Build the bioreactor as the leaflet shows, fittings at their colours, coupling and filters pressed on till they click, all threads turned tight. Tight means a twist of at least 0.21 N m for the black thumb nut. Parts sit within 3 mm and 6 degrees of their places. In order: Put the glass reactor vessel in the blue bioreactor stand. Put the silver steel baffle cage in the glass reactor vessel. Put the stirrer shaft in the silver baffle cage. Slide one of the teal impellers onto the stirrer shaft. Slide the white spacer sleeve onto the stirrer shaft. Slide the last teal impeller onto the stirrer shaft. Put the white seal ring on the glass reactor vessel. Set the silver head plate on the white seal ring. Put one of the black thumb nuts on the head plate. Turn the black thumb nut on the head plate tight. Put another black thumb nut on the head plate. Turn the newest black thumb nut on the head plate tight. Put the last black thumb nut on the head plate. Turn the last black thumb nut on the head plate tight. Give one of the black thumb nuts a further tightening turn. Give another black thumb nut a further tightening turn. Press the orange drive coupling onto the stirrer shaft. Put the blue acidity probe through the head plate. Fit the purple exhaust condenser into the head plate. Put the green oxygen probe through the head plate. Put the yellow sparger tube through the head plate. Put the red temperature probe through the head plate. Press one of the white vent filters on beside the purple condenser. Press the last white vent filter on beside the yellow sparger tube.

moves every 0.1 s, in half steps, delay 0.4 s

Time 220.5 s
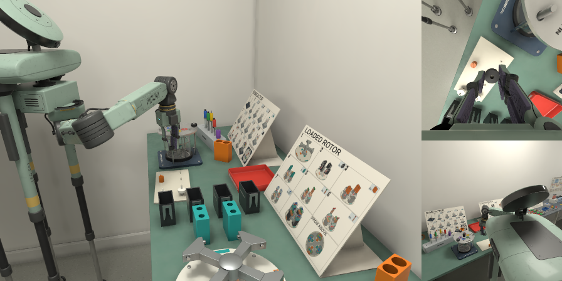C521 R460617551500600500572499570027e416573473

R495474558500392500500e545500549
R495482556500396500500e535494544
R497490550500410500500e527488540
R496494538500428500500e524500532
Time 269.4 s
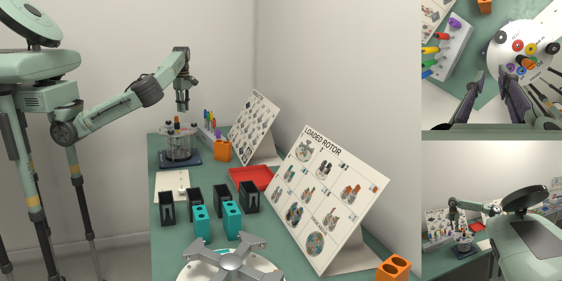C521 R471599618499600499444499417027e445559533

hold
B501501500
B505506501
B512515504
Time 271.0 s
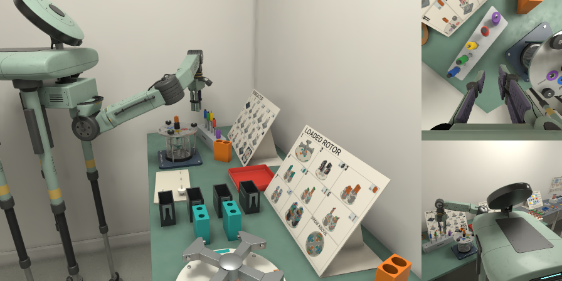C521 R485603639500600500451500413027e462563555

R513498538500508500500
R523498562500512500500
R529498578500516500500
R531498584500518498500
R529498580500518498500
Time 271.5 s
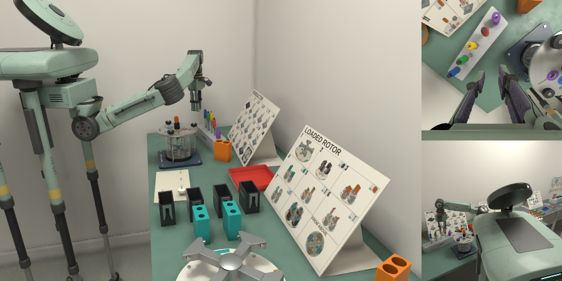C521 R485603640500600500450500413028e462563556

R523496562502514498500
R515498542502508498500
R510500520502504498500
hold
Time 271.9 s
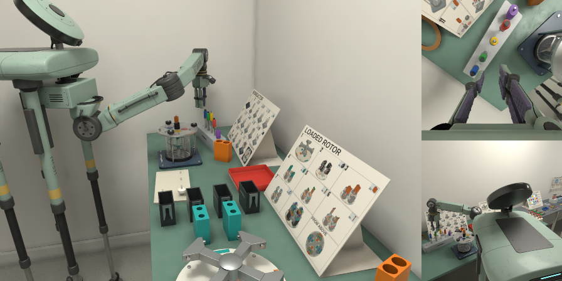C521 R491603655499600499442499419030e461563574

hold
hold
hold
hold
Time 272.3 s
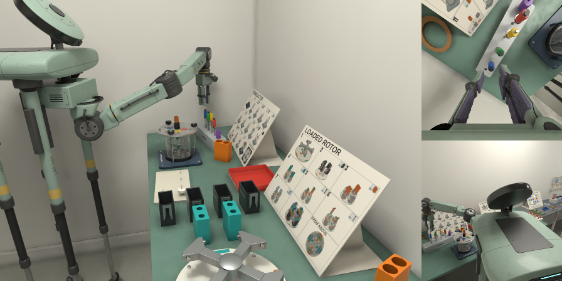C521 R494602665500600500436500423030e458564586

hold
R500520500
R500542502
R500566502498500500500
R498574500
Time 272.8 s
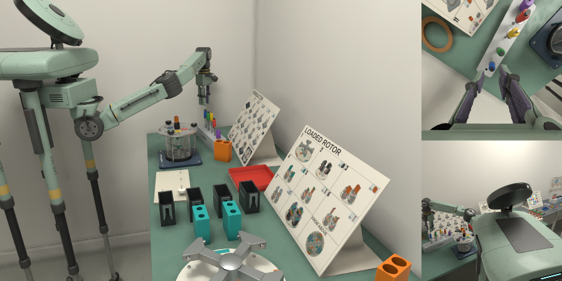C521 R494602665500600500436500423030e458564585

R498564500
R500544500
R500522500
hold
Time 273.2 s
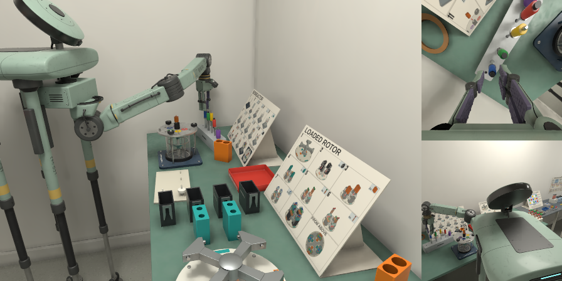C521 R494612665500600499436500423030e460568584

hold
R500500500500500500478
hold
hold
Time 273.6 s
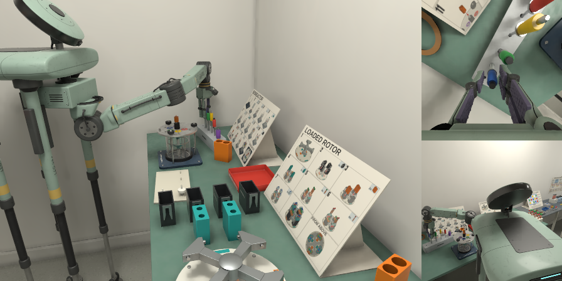C521 R494620665500600499436500423030e462572582

hold
hold
hold
hold
hold
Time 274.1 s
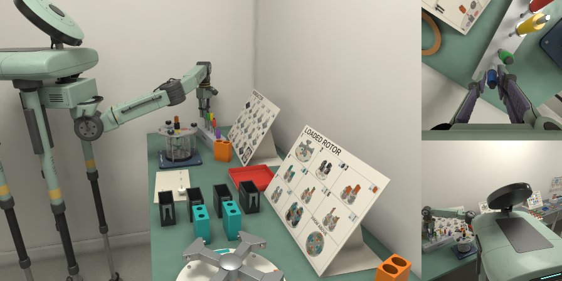C521 R494620665500600499436500423019e462572582

hold
hold
hold
hold
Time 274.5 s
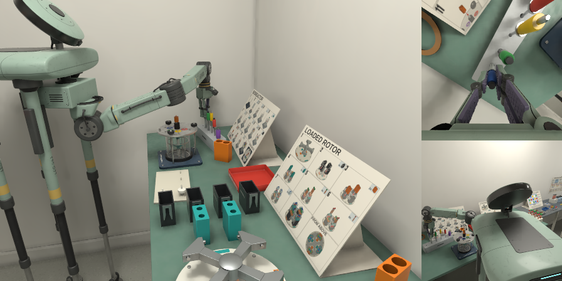C521 R494620665500600499436500423016e462572582

R500472500
R500444500
R498418500
R498412498
R490410486
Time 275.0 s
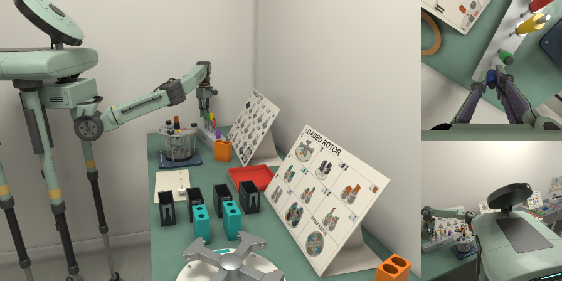C521 R494620665500600499436500423015e462572582

R478416468
R459434437
R441450411
R433460397e506474380
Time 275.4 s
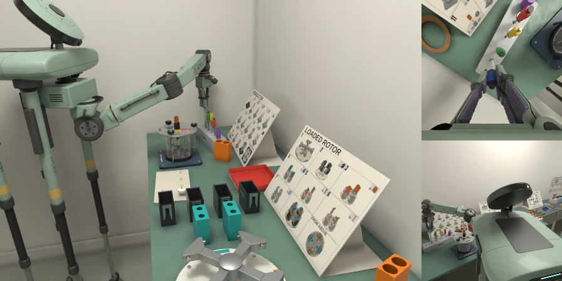C521 R494603665500600500436500423015e459565585

R429462395
R427462393
R427460391
R429462393
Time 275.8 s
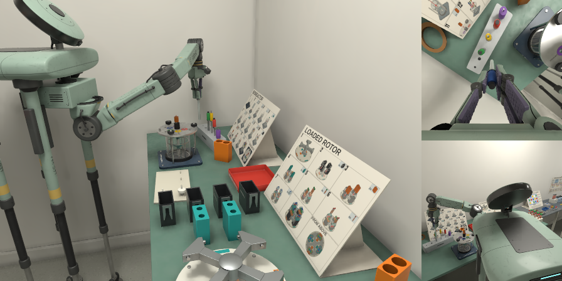C521 R484590651501600500436501423015e458556571

R427464393e471490400
R429468393e469500404
R431476397e467504408
R445488419e473506428
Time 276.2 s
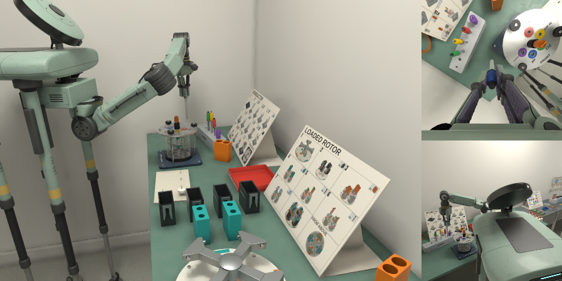C521 R469582628501600500436501423015e455551547

R461496441
R480500470
hold
hold
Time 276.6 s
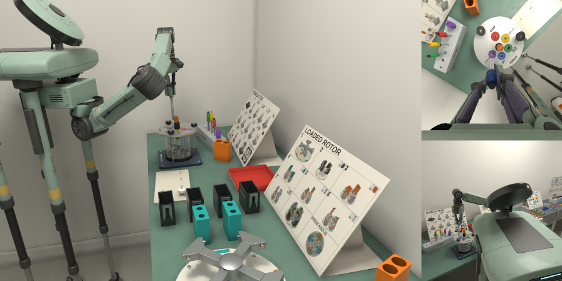C521 R455576607501600500436501423015e449550526

hold
hold
hold
hold
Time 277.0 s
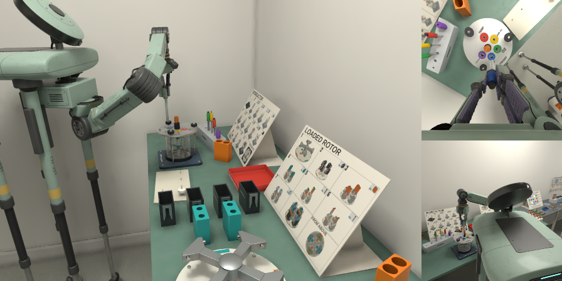C521 R451576601500600499436500423015e446551519

R508512496
R514526492
R512532492
R506530494
R502522498
R500518500
R500514500
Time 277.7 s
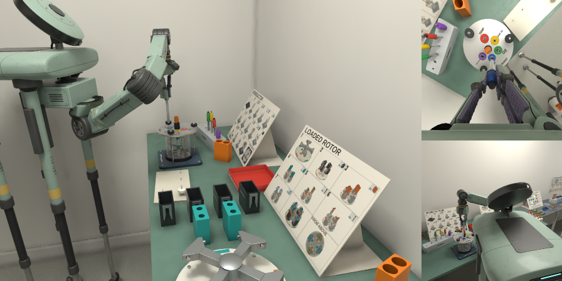C521 R453578601500600500436500423015e446552518

R500512500
R500508500
hold
hold
